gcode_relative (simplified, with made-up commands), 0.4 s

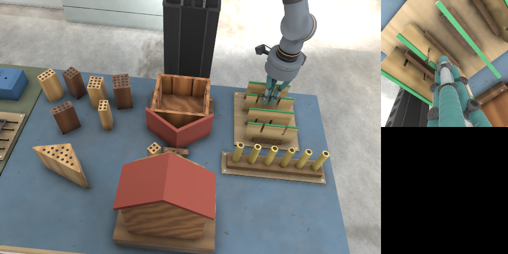R 475 302 885, 0 0 -100, 100 -1 0, 12. Base. Camera 1178 40 1666, -58 0 -81, -8 100 6

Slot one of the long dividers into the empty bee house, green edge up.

G91 G1 X0.6 Y-1.0 Z14.9 A0.0 B0.0 C0.0 S0.1
